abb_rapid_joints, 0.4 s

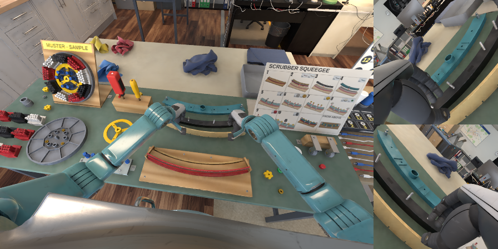R joints 23 22 -38 95 10 -58 29, 512 -138 83, 13 3 -99, 97 21 13, 22, tips 15 28 125, 21 65 125, 4 65 126. L joints 23 15 -37 93 5 -61 27, 513 98 82, 12 -3 -99, -97 23 -12, 22, tips 15 -28 124, 21 -65 126, 4 -65 125. Torso joints 445. Base. Camera 102 10 651, 57 8 -82, 14 -99 0
T_ROB_R: MoveAbsJ [23.5,22.3,-37.9,95.4,10.0,-58.4,29.3], vmax, fine, tool0;
T_ROB_R: g_MoveTo 22.0;
T_ROB_R: Set_thumb [14.7,28.2,124.6];
T_ROB_R: Set_index [21.3,65.2,125.2];
T_ROB_R: Set_middle [4.0,65.3,125.6];
T_ROB_L: MoveAbsJ [23.3,14.5,-36.7,92.7,5.2,-60.6,27.0], vmax, fine, tool0;
T_ROB_L: g_MoveTo 21.9;
T_ROB_L: Set_thumb [14.9,-28.4,123.9];
T_ROB_L: Set_index [20.7,-65.5,125.6];
T_ROB_L: Set_middle [3.6,-65.1,125.2];
Set_torso [445.0];
Set_base [0.0,0.0,0.0];

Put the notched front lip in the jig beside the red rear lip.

T_ROB_R: MoveAbsJ [21.9,20.9,-38.5,89.5,7.8,-52.2,29.5], vmax, fine, tool0;
T_ROB_R: g_MoveTo 21.8;
T_ROB_R: Set_thumb [14.9,28.0,124.7];
T_ROB_R: Set_index [21.3,65.3,125.1];
T_ROB_R: Set_middle [4.0,65.4,125.6];
T_ROB_L: MoveAbsJ [22.0,13.2,-37.3,86.4,3.1,-54.1,27.5], vmax, fine, tool0;
T_ROB_L: g_MoveTo 22.0;
T_ROB_L: Set_thumb [15.0,-28.7,124.0];
T_ROB_L: Set_index [20.7,-65.0,125.6];
T_ROB_L: Set_middle [3.6,-64.6,125.1];
